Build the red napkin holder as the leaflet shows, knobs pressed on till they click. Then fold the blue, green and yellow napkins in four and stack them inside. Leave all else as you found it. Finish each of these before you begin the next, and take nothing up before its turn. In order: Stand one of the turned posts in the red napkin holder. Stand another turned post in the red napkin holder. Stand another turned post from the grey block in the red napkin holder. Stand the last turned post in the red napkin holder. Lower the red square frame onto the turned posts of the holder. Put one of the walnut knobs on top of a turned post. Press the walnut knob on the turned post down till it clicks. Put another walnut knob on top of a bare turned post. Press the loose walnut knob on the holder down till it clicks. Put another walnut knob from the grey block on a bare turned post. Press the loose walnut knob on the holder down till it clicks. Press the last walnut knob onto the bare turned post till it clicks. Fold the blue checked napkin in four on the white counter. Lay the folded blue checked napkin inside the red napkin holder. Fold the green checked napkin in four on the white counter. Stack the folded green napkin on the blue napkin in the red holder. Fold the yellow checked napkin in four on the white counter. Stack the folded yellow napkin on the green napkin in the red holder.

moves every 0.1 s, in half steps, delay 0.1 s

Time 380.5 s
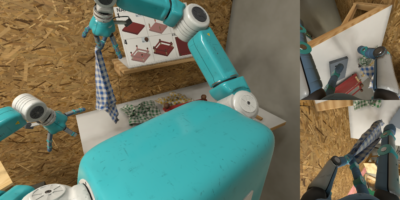C529 R453535430470582549449530419000t500497623i583500619m500504627r425500622e534519420 L416609400513581558418476552045t500529623i596500608m500471623r404500609e375576306

R496498504485518513500 L517488505515490489500
R497498503485518516500 L516488506514490488500
R497496503485518516500 L517488508512490490500
R497496503485518513500 L519488506512490490500
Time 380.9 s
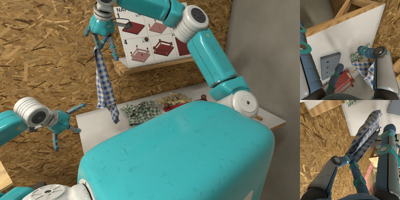C529 R452536431468584544438516424000t500497623i583500619m500504627r425500622e534520421 L418607402515574566413477545045t500529623i596500608m500471623r404500609e375577305

R497496503485520513500 L517488505512490490500
R496498502484520515500e504500501 L516488506514490491500
R496498504484518515500 L519488506515490489500
R499496504486518515500t500537461 L519488506514490488500
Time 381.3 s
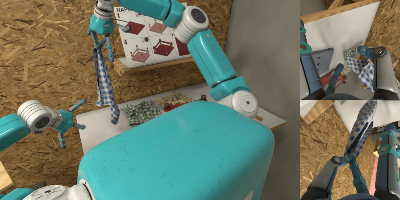C529 R451536432465585539426500432000t500497623i583500619m500504627r425500622e534520422 L422604404515566574409480536045t500529623i596500608m500471623r404500609e375580305

R497496503486518515500 L517490505512490490500e502508504
R497498503484518515500 L516488506512490490500
R499498504484520515500 L519488506512490490500
R496498504484520515500 L519490506512490490500
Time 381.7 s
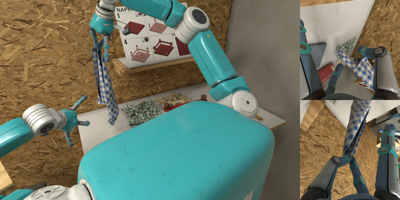C529 R450536433460585534417483446000t500497623i583500619m500504627r425500622e536521424 L426602406514556581405486526045t500529623i596500608m500471623r404500609e375583306

R496498502485518513500 L517488505514490491500
R497498503485518513500 L516488506514490491500
R497498503486518515500 L517488508514490488500
R499498504485518516500 L517488508514490488500
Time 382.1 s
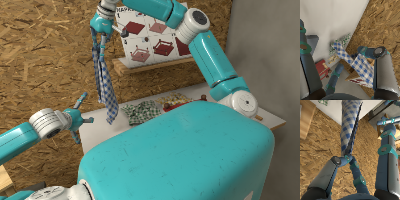C529 R449536434456585530414471459000t500497623i583500619m500504627r425500622e536522425 L429600407512548587402490519045t500529623i596500608m500471623r404500609e375588308

R497496503484518515500 L517490505512490490500
R497496503485518513500 L517490505512492492500
R499498501488516510500 L514490505511492494500
R499498501491512510500 L513492504508494494500
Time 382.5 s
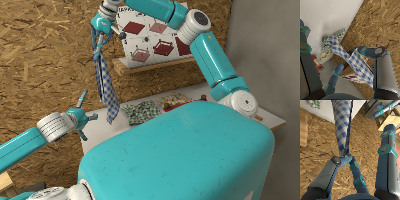C529 R448536435451583527413457476000t500497623i583500619m500504627r425500622e538524428 L433598409509538592401497511045t500529623i596500608m500471623r404500609e377596312

R499498501492510509500 L511494502507494493500
R500498500495506506500 L507494501e507530510
R500496497497504503500 L503494500504498498500e510530507
hold
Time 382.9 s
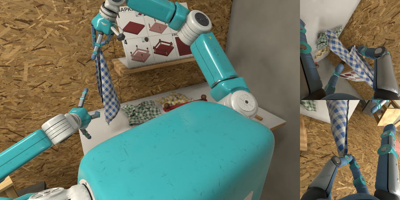C529 R447536435449582526414452483000t500497623i583500619m500504627r425500622e539524429 L434597410507534594400500508045t500529623i596500608m500471623r404500609e379602314

L501496499
R501498499
hold
hold
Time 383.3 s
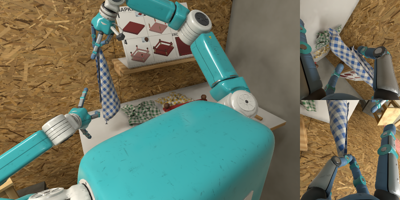C529 R447536435449582526414452483000t500497623i583500619m500504627r425500622e539524429 L434597410507534594400500508045t500529623i596500608m500471623r404500609e379602314

hold
hold
hold
hold
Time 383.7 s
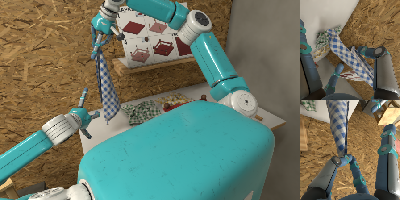C529 R447536435449582526414452483000t500497623i583500619m500504627r425500622e539524429 L435597410507534594400500508045t500529623i596500608m500471623r404500609e379602314

hold
hold
hold
hold
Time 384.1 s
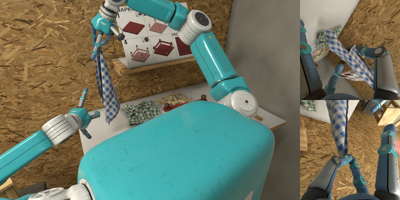C529 R447536435449582526414452483000t500497623i583500619m500504627r425500622e539524429 L434597410507534594400500508045t500529623i596500608m500471623r404500609e379602314

hold
L500498500501502501500t500497500m500502500
L500498503503504506500t500491500m500509500
L499498504507508510500t500490497i498500502m500514496r501500501
L499498507510510512500t500498500i501500500m500502500r499500500
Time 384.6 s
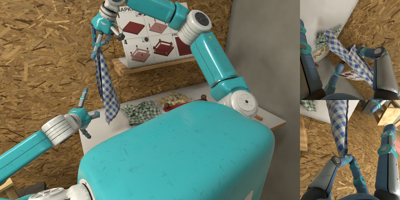C529 R447536435449582526414452483000t500497623i583500619m500504627r425500622e539524429 L434597411508532594401497510036t500524623i596500608m500475623r404500609e379602313

L498498509512512516500t500497501m500503501
L498498511515516519500t500487495i498500502m500518492r502500502
L496500513516516521500t500499501i499500500m500501501r501500501
L496500513516516521500t500491496i499500500m500514494
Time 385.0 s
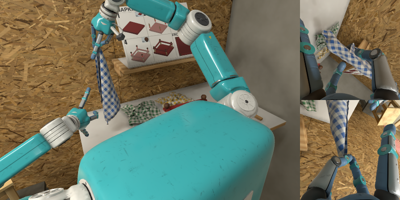C529 R447536435449582526414452483000t500497623i583500619m500504627r425500622e539524429 L434597413515524596403483519016t500515621i595500610m500486620r405500610e379603310

L496498513516516521500t500506503i502500498m500492504
L498500511515518519500i502500498r499500499e501512487
L496500510515516519500i502500498e504518490
L495498512516516521500i502500498e504516493
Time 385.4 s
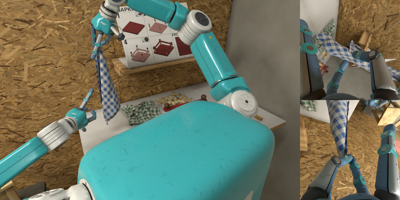C529 R447536435449582526414452483000t500497623i583500619m500504627r425500622e539524429 L433597416522517596409468527019t500517622i593500611m500485621r404500609e378604308

L496498513516516521500r499500499e501508496
L496500513515516519500i502500498e500502497
L496498513515516519500e499494501
L498498514516518521500i502500498e496486504
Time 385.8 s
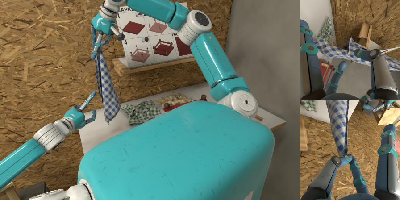C529 R447536435449582526414452483000t500497623i583500619m500504627r425500622e539524429 L432598419533509594420450533025t500520623i592500612m500481623r405500610e379606307

L498500514516518521500i502500498e495478506
L496498513516516521500
L495498512516516521500
L496500513515516519500i504500497
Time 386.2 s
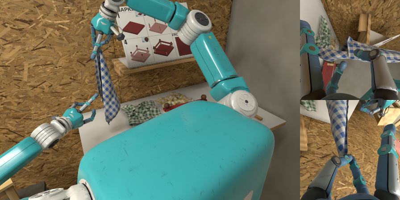C529 R447536435449582526414452483000t500497623i583500619m500504627r425500622e539524429 L431598422544504590434434535025t500520623i590500614m500481623r405500610e377598309

L495498514515516519500
L496498513515516519500
L496498513516516521500i503500497
L496498513516516521500i503500497
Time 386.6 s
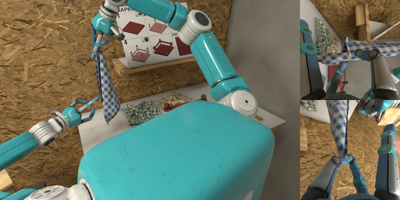C529 R447536435449582526414452483000t500497623i583500619m500504627r425500622e539524429 L430598425553501585447423534025t500520623i593500611m500481623r405500610e376590312

L496498513516516521500i503500497e504458525
L496498513514516521500i502500498e507458531
L496498513514516521500e508464529
L498500511515516519500e511470535
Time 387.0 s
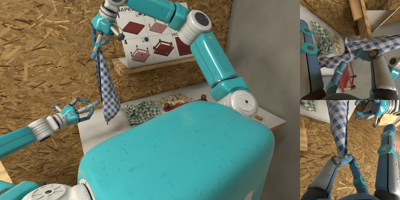C529 R447536435449582526414452483000t500497623i583500619m500504627r425500622e539524429 L429598428563500578464412530025t500520623i593500612m500481623r405500610e377581318

L496498513516516521500i502500498e513472533
L498496514516516521500i504500496e514472535
Re503496497 L498498514515516519500e517474538
L496498513515516519500e518476536
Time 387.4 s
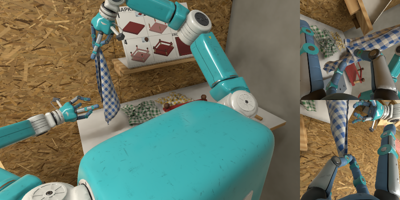C529 R447536435449582526414452483000t500497623i583500619m500504627r425500622e539524428 L429598431573502569483404521025t500520623i591500613m500481623r405500610e381573328

L496496513516516521500e520478537
L499498513515516519500e521482536
L498498511513514518500e520486535
L496498510511512515500e521482530
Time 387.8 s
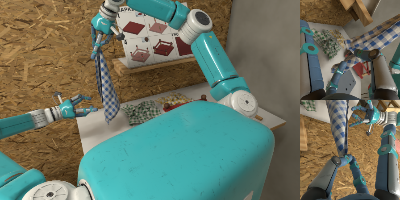C529 R447536435449582526414452483000t500497623i583500619m500504627r425500622e539523428 L428598434579505561498401512025t500520623i592500612m500481623r405500610e384570334

L499496507509508511500e517486523
L502496504505506507500
L500496500503502503500
hold
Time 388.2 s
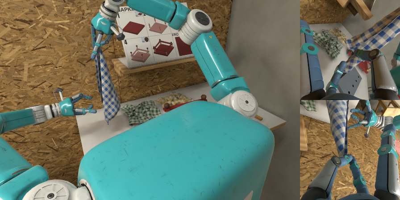C529 R447536435449582526414452483000t500497623i583500619m500504627r425500622e539523428 L428598436583509555507400505025t500520623i592500612m500481623r405500610e388567339

hold
hold
L504496501
L507498504
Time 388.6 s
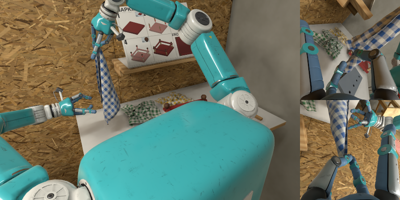C529 R447536435449582526414452483000t500497623i583500619m500504627r425500622e539523428 L428599436583508556507400505025t500520623i592500612m500481623r405500610e388567339

L513498507
L519498509
L522498512
L523500513
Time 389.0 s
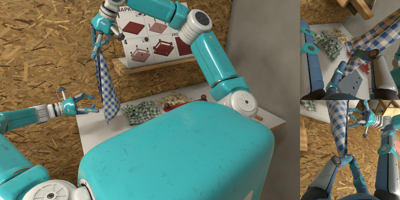C529 R447536435449582526414452483000t500497623i583500619m500504627r425500622e539523428 L431599438583508556507400505025t500520623i592500612m500481623r405500610e389568341

L522500515
L520500513
L520500513
L520500513
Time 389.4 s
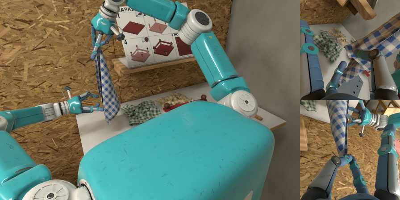C529 R447536435449582526414452483000t500497623i583500619m500504627r425500622e539523428 L435599441583508556507400505025t500520623i592500612m500481623r405500610e391569344

L522500512
L520498510
L514498508
L509498505
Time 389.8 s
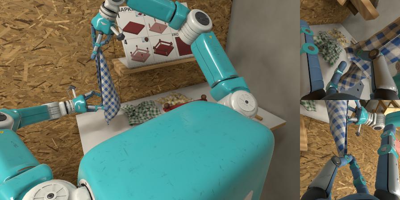C529 R447536435449582526414452483000t500497623i583500619m500504627r425500622e539523428 L439600444583508555507400505025t500520623i592500612m500481623r405500610e393569347

hold
hold
hold
Lt500495500m500504500
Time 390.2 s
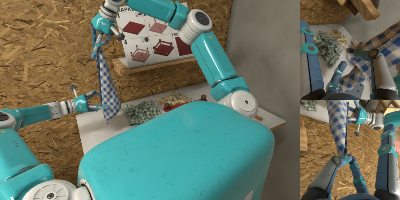C529 R447536435449582526414452483000t500497623i583500619m500504627r425500622e539523428 L440600444583508556507400505025t500520623i592500612m500481623r405500610e394569347

hold
Lt500495500m500504500
Lt500495500m500505500
Lt500495500m500505500
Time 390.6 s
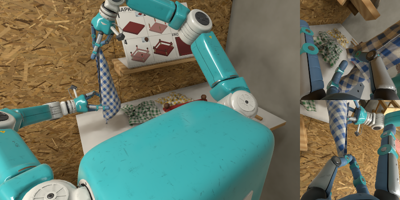C529 R447536435449582526414452483000t500497623i583500619m500504627r425500622e539523428 L440600444583508556507400505016t500514623i592500612m500485623r405500610e393569347

Lt500495500m500505500
Lt500495500m500505500
Lt500495500m500505500
Lt500495500m500505500
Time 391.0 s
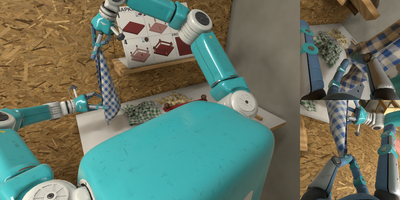C529 R447536435449582526414452483000t500497623i583500619m500504627r425500622e539523428 L439600444583508556507400505004t500508623i592500612m500490623r405500610e393569347

Lt500495500m500505500
Lt500495500m500505500
Lt500495500m500507502
Lt500494499m500508501
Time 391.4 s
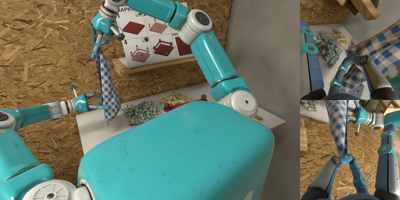C529 R447536435449582526414452483000t500497623i583500619m500504627r425500622e539523428 L439600444583508556507400505000t500504625i592500612m500493626r405500610e393569347

Lt500495498m500510499
Lt500482488i503500497m500529481r500500499
Lt500469473i501500499m500548455r502500502
Lt500461458i498500502m500552428r505500504
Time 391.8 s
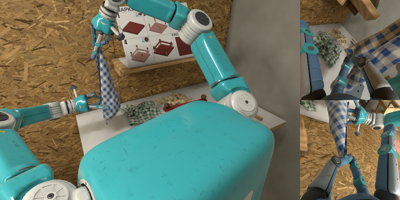C529 R447536435449582526414452483000t500497623i583500619m500504627r425500622e539523428 L439600444583508556507400505000t500503624i592500612m500495627r406500611e393569347

Li496500503r505500504
Lt500464460i496500503r506500504
Lt500465461i496500503r505500504
Li496500502r505500504
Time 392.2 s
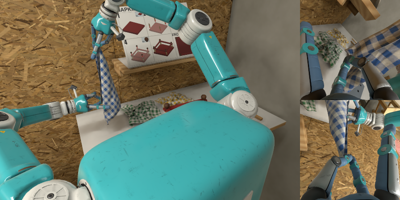C529 R447536435449582526414452483000t500497623i583500619m500504627r425500622e539523428 L439600444583508556507400505000t500500623i587500616m500495627r413500616e393569347

Li497500502r506500504
Lr502500501
Li496500502
Li497500502
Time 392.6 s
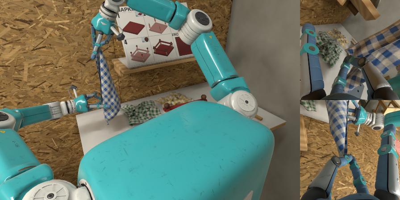C529 R447536435449582526414452483000t500497623i583500619m500504627r425500622e539523428 L439600444583508556507400505000t500500623i583500619m500495627r419500620e393569347

hold
Li497500501
Li499500500
hold
R503498497501498499500 L498496496497500500500i497500501
R504500498503494497500 L494496492496498499500
R506502500504492496500 L490494488494494500500i496500502
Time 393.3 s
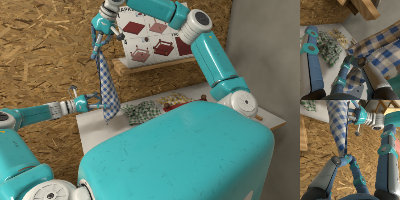C529 R447536435450582526414453481000t500497623i583500619m500504627r425500622e539524428 L439600444583509556507400506000t500500623i579500620m500495627r420500620e393569347

R508502500505490494500 L484492485493492499500t500465462i497500501
R510504498507486493500 L481490482490492499500i498500501
R511506500508482491500 L479492481489492498500
R510506501508482491500 L478490480489492498500
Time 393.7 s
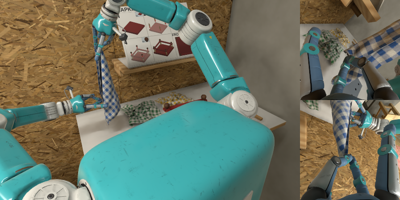C529 R449538436451584525414458472000t500498623i583500619m500505627r425500622e540524429 L435599441579512560505401513000t500500623i576500622m500495627r420500620e390565342

R511504502508484491500 L477492481487492499500
R511504500508484491500 L477490481487492499500
R511504500508484491500 L479490481489492498500
R508504500507486493500 L482492484490492499500m500553428
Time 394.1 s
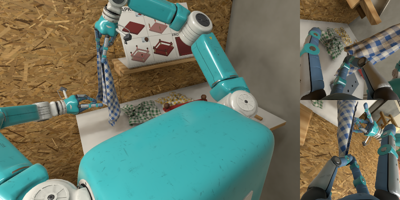C529 R451539436454585525415466460000t500498623i583500619m500505627r425500622e540525430 L430598438576516563503402521000t500500623i576500622m500495627r420500620e388561338

R507502498505488494500 L487494488493494499500
R507500498504492496500 L493496490496496499500
R504500498 L495494493497498500500
hold
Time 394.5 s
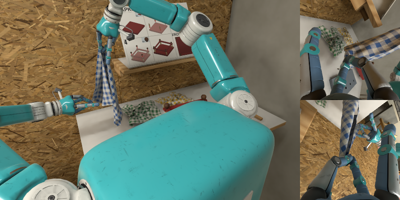C529 R452540436456586524418472451000t500498623i583500619m500505627r425500622e541526431 L427597435573519566500404527000t500500623i576500622m500495627r420500620e387558334

hold
hold
hold
hold
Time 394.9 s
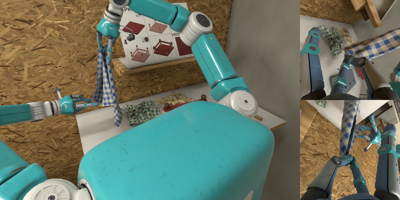C529 R452541436456586524418472451000t500498623i583500619m500505627r425500622e541526431 L427597435573519566501404527000t500500623i576500622m500495627r420500620e387557334

hold
hold
hold
hold
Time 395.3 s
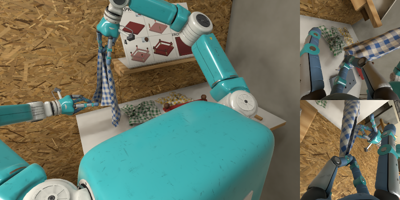C529 R452541436456586524418472451000t500498623i583500619m500505627r425500622e541526431 L427597435573519566501404527000t500500623i576500622m500495627r420500620e387558334

R503498497501496499500 L500496497499498499500
R504500498503494497500 L497494494496498499500
R508504500505490494500 L494490492494496497500
R511506500508486491500 L492486488493494496500
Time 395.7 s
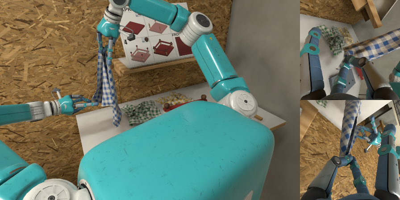C529 R453541436457587524419475447000t500498623i583500619m500505627r425500622e541526431 L426596434572520566499405530000t500500623i576500622m500495627r420500620e387556333

R513508501509482490500 L488484484488492495500
R513510501511478488500 L488482481487492493500
R516510501511478488500e510500504 L485482481487490493500
R516510501511478488500 L485482481487490493500
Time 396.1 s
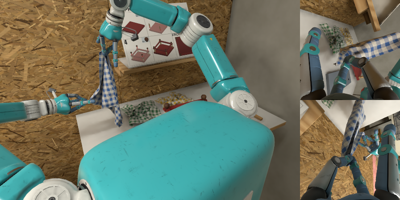C529 R456544437461589525426486434000t500499622i583500619m500505627r425500622e542526432 L423594431569523569492408538000t500500623i576500622m500495627r420500620e386551328

R516510501511478488500t500535463 L486480479487490493500
R514512499511478488500 L488480481487490493500
R516512501511478488500 L487480482486490495500
R516512501511478488500 L485482481486492495500
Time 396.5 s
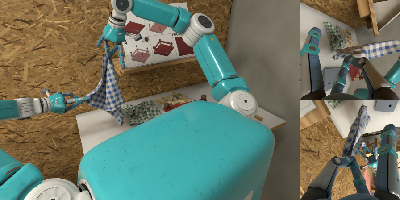C529 R458547437464590526436496423000t500500622i583500619m500505627r425500622e543527433 L420591427565526571485412545000t500500623i576500622m500495627r419500620e387547324

R516510501511478488500 L485482481487492493500
R516510501511478488500 L487482482487490493500
R516512501511478488500 L487480482487490493500
R514512499511478488500m500445427 L488480481487490493500
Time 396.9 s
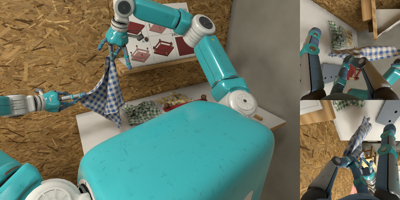C529 R461550438468591527450508414000t500500622i583500619m500505627r425500622e545528435 L416587424561531573478418553000t500500623i576500622m500495627r419500620e388542320

R511514500512478487500 L489480482486490495500
R510516501512478487500 L491482483486492495500
R510518501511478488500e506502503 L492482485487492493500
R508520500511478488500 L494482486487490493500
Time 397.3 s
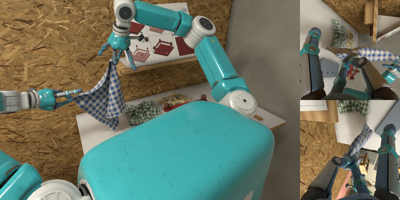C529 R464555439472591530469521407000t500500622i583500619m500505628r425500622e546529436 L414583420557536574469426560000t500500622i576500622m500495627r419500620e391535315

R508520497511478488500t500533464 L495480487487490493500
R506520497511478488500 L497480486487490493500
R506522500511478488500 L497482486484490494500
R507524498511478488500 L495482487486492495500
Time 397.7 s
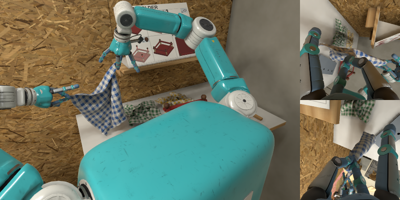C529 R465560439475591534487531406000t500501621i583500619m500505628r425500622e546531437 L412580417554541574461435565000t500500623i576500622m500495627r419500620e394529313

R507522498511478488500 L497480489487492493500
R507520498511478488500 L497480489487490493500
R507522498512478487500 L497480486487490493500
R507522498511478488500 L497482486487492493500
